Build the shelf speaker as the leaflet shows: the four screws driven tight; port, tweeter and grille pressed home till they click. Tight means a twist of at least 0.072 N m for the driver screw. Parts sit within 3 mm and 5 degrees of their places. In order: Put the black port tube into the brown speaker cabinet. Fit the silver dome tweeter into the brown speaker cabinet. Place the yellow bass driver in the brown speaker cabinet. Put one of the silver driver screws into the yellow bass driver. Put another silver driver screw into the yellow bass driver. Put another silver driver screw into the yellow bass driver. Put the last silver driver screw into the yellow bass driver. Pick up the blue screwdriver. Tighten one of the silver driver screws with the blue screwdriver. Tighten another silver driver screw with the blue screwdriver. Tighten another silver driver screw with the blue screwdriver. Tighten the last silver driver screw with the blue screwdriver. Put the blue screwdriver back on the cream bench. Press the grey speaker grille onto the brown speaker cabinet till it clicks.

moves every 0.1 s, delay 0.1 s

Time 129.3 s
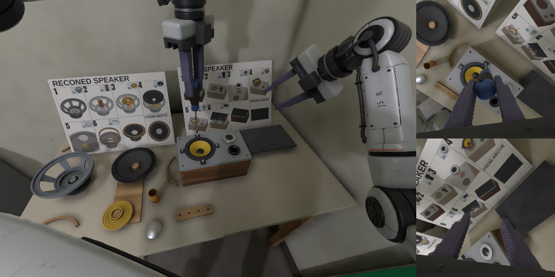C545 R551577366462578551562562451056e580571273 L490564355499600500545500589033e430504311 E518546

L500500500500455500500
L500499500500472500500
L500499500500490500500
L500500500
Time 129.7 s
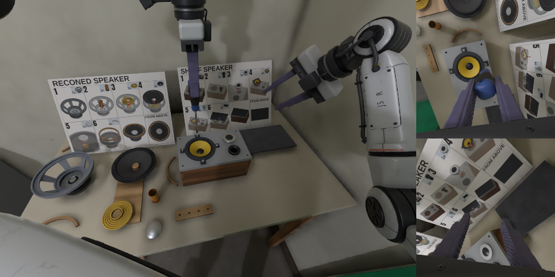C545 R551577366462578551562562451056e580571273 L490564355500600500485500599033e430501309 E518546

hold
L500501500
L500504500
L499507500
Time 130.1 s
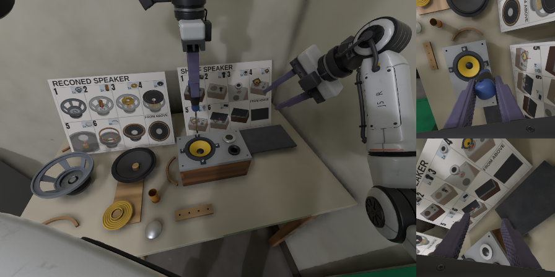C545 R551577366462578551562562451056e580571273 L490564355500600500484500599033e430501309 E518546

L499506500
L500505500
L500504500
L500503500500503500500
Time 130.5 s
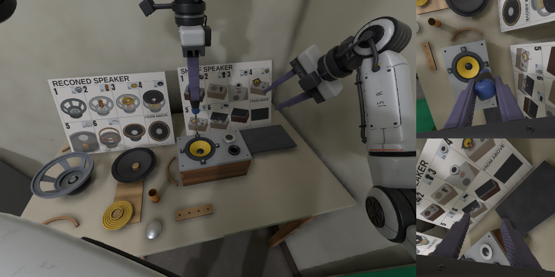C545 R551577366462578551562562451056e580571273 L490567355500600500484500599033e430502310 E518546

L500502500500521500500
L500502500499541500500
L500502500499550500500
L499502500500552500500e498505502
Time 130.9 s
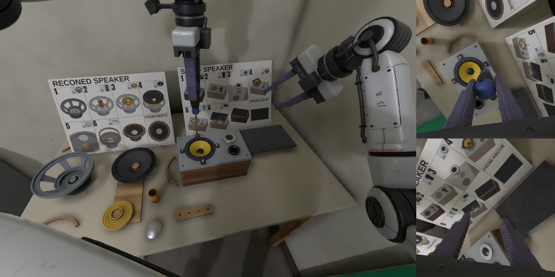C545 R551577366462577551562562451056e580571273 L490567355500600500525500597033e429504311 E518546

L499502500500552500500
L499502500500552500500
L500502500500552501500
L500502500500552501500
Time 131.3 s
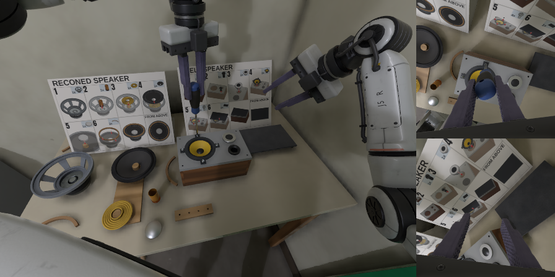C545 R551577366462577551562562451056e580571273 L490567355500600500586500551033e428506312 E518546

L499502501500552500500
L499502501500552500500
L499502501500552500500e499504502
L499502501500552500500
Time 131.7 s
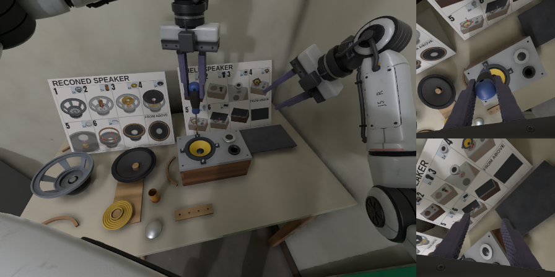C545 R551577366462577551562562451056e580571273 L490567355500600500597500475033e428509313 E518546

L499502501500552500500
L500502501500552501500
L500502501500552500500
L499502500501552500500
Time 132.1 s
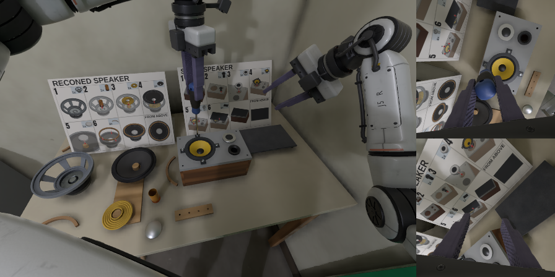C545 R551577366462577551562562451056e580571273 L490567355500600500550500414033e428512314 E518546

L499502500501552500500
L500502501500552500500e500503501
L500502501500552500500
L500502501500552500500
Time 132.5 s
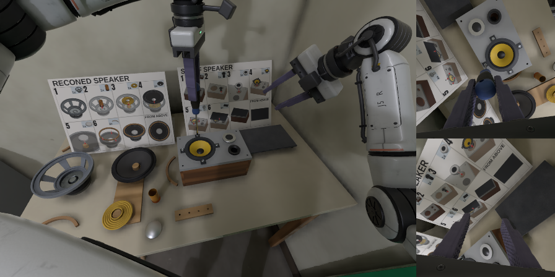C545 R551577366462577551562562451056e580571273 L490567355501600500474500403033e427514315 E518546

L500502501500552500500
L500502501500552500500
L500502500500552500500
L500502500500552500500
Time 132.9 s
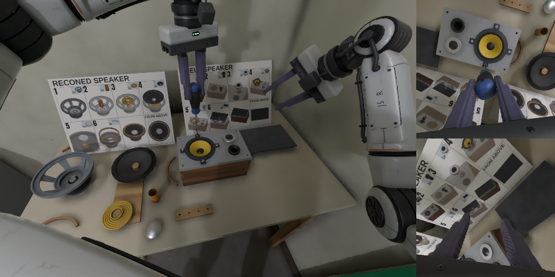C545 R551577366462577551562562451056e580571273 L489567355500600500413500450033e427516316 E518546

L500502500500552500500e500502501
L500502500500552500500
L500502500500552500500
L500502500500548500500
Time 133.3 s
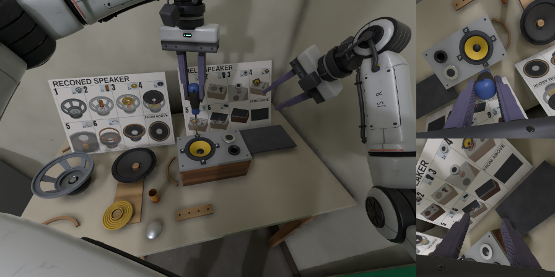C545 R551577366462577551562562451056e580571273 L489568355500600500403500526033e427518316 E518546

L500502500500530500500
L500502500500511500500
hold
hold
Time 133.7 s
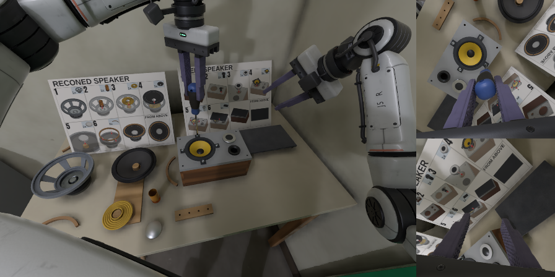C545 R551577366462577551562562451056e580571273 L489568355500600500419500559033e428519317 E518546

L500500501
L500498501499496500500
L500498500500478500500
L500498499500458500500
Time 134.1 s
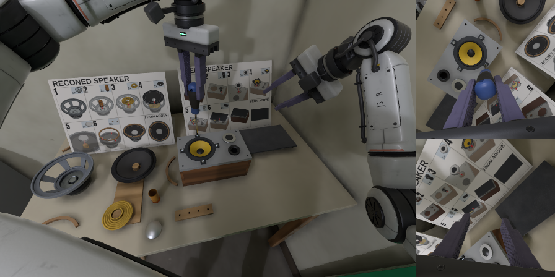C545 R551577366462578551562562451056e580571272 L489567355500600499415501553033e428519316 E518546

L500499500500450500500e499495498
L500500501500448500500
L501500500500448500500
L501499500500448500500
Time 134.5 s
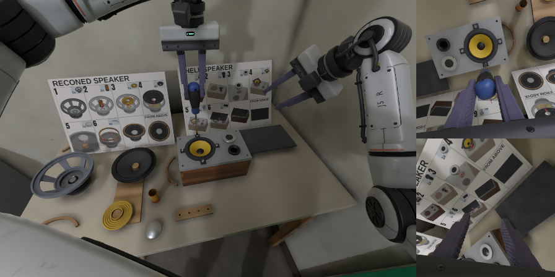C545 R551577366462578551562562451056e580571273 L489567355500600499402500480033e428517316 E518546

L500499500500448500500e498493497
L500500500500448500500
L500500500501448500500
L500500500501447500500
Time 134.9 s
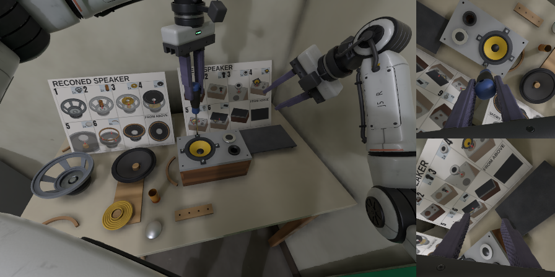C545 R551577366462577551562562451056e580571273 L490567355500600500446500416033e428515315 E518546

L499500500500447500500
L499500500500448500500
L500500500501448500500e500492497
L500499500501448500500
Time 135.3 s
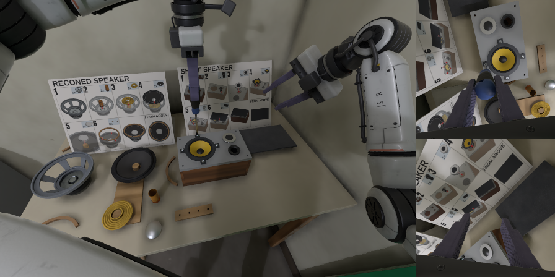C545 R551577366462578551562562451056e580571273 L489567355500600500523500403033e427514315 E518546

L500499501501448500500
L500500501500447500500
L500500500500447500500
L500500500501448500500
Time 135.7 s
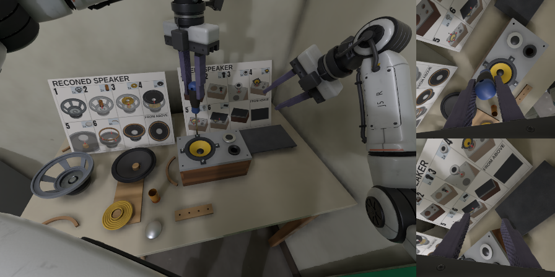C545 R551577366462578551562562451056e580571273 L490567355500600500586500449033e428511314 E518546

L500500500501448500500e501491496
L499500500500448500500
L499500500500448501500
L500500500500448501500
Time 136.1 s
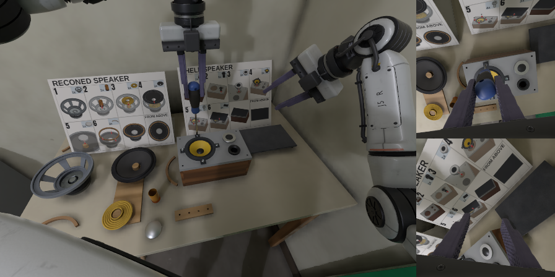C545 R551577366462578551562562451056e580571273 L489567355500600500597500526033e428508312 E518546

L500500500500447500500
L500500500500451500500
L500502500500470501500
L500504500500493501500
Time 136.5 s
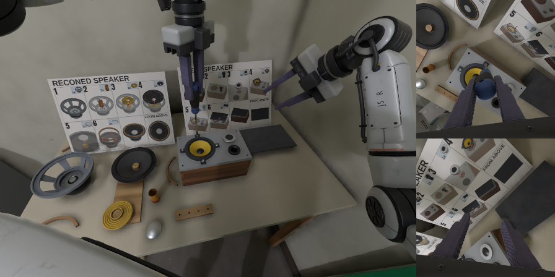C545 R551577366462578551562562451056e580571273 L490567355500600500554500584033e429505311 E518546

L499504500500520500500e499501501
L499503500500540500500e498503501
L499503500500548501500
L500503500500550501500
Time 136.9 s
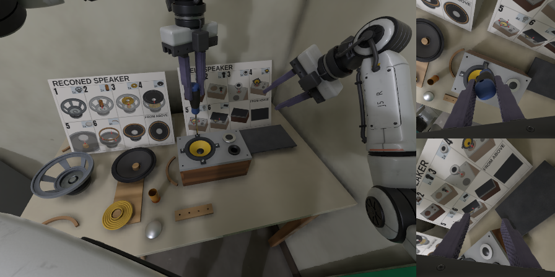C545 R551577366462577551562562451056e580571273 L490567355500600500580500560033e429506312 E518546

L499503501500551501500
L499503501500551500500
L499503501500550500500
L499503501500550501500
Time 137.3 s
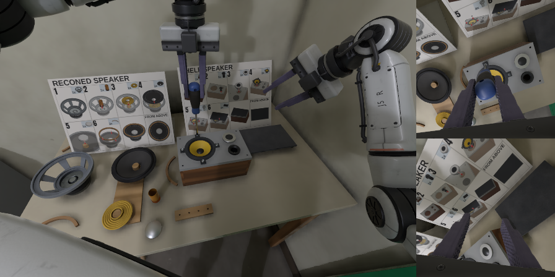C545 R551577366462577551562562451056e580571273 L490567355500600501599500488033e428509313 E518546

L499503501500551501500e499504502
L499503501500551500500
L499503501500550500500
L499503501500550501500
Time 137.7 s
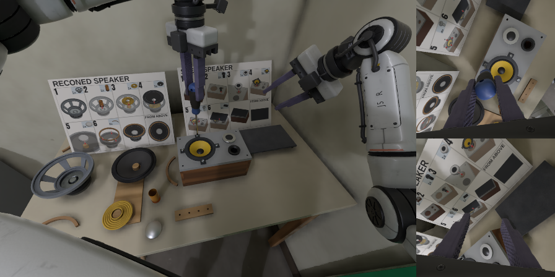C545 R551577366462577551562562451056e580571273 L490568355500600501564500423033e427511314 E518546

L499503501500550501500
L499503501500551500500
L499503501500551500500
L500503501500550500500e500503501
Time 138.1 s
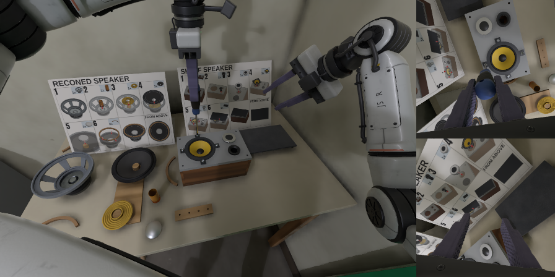C545 R551577366462577551562562451056e580571273 L490568355501600500493500400033e427514315 E518546

L500503501500550501500
L500503501500551501500
L499503501500551500500
L499503501500550500500
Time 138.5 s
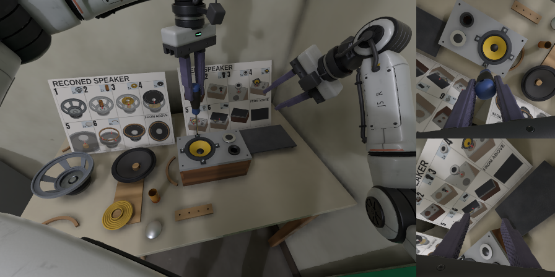C545 R551577366462577551562562451056e580571273 L490567355500600500427500432033e427515316 E518546

L500503501500550500500
L500503500500551500500
L500503500500551500500e499502500
L500503500500550500500
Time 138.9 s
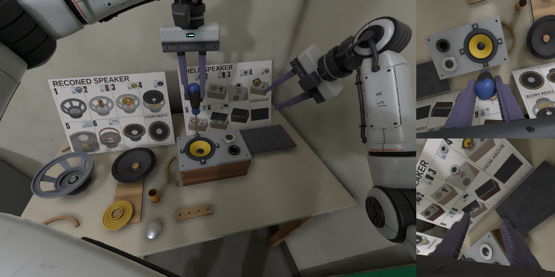C545 R551577366462577551562562451056e580571273 L490568355500600500400500501033e428518316 E518546

L500503501500550500500
L500503501500547500500
L500503500500530500500
hold
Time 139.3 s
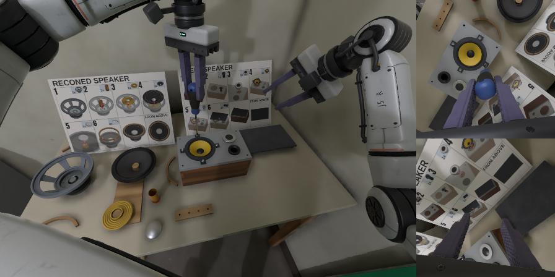C545 R551577366462577551562562451056e580571273 L490567355500600500423500564033e428519317 E518546

hold
hold
L500500501
L500498501500497500500
L500498500500479500500
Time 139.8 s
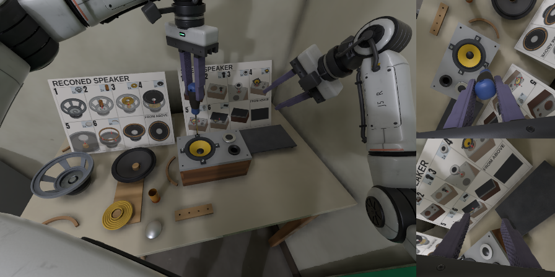C545 R551577366462577551562562451056e580571273 L490567355500600500426500567033e428519317 E518546

L500498500500459500500
L500499500500450500500
L500500500500448500500e499494498
L500500500500447500500
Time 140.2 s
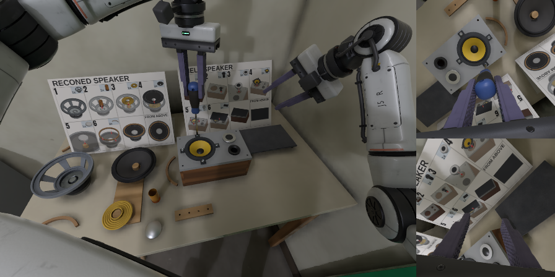C545 R551577366462578551562562451056e580571273 L490567355500600500402500521033e428518316 E518546

L500499500500447499500
L500500500500448499500
L500500500500448500500
L500500500500448500500e500493498
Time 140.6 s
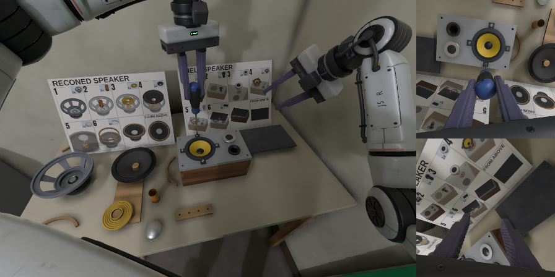C545 R551577366462577551562562451056e580571273 L489567355501600500417501444033e427516316 E518546

L500500500500448500500
L500499500500448500500
L500500500501448500500
L500500500501447500500
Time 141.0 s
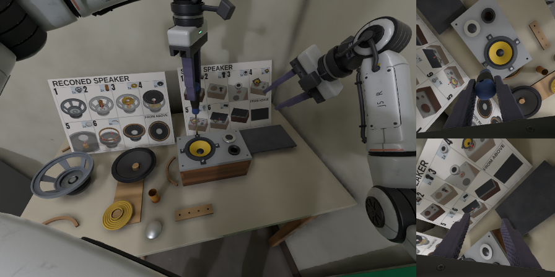C545 R551577366462578551562562451056e580571273 L489567355500600500482500402033e427514315 E518546

L500500501500447500500
L500500501500448500500e502492497
L500500500501448500500
L500499500501447500500
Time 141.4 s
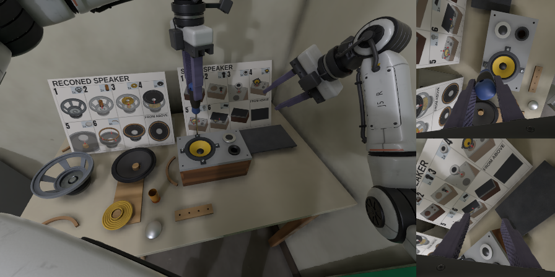C545 R551577366462578551562562451056e580571273 L490567355500600500558500419033e428511314 E518546

L500499500501448500500
L500500500500448500500
L500500500500448500500
L499500500500447500500e502491497
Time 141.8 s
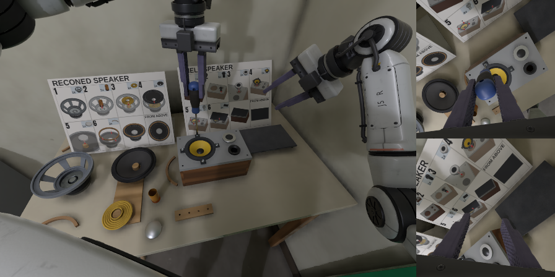C545 R551577366462578551562562451056e580571273 L490567355500600501599500485033e428509313 E518546

L499500500500447500500
L500499500500448500500
L500500500500452501500
L500502500500470501500
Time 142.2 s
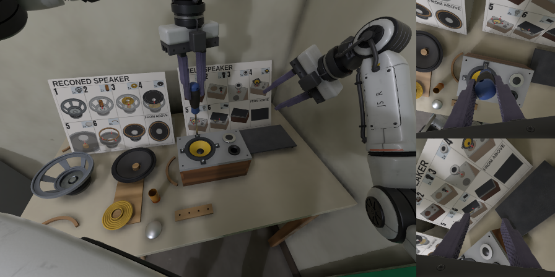C545 R551577366462577551562562451056e580571273 L489567355500600500579500561033e428506312 E518546

L500504500500493500500
L499504500500521500500
L499503500500542501500
L500503500500551501500
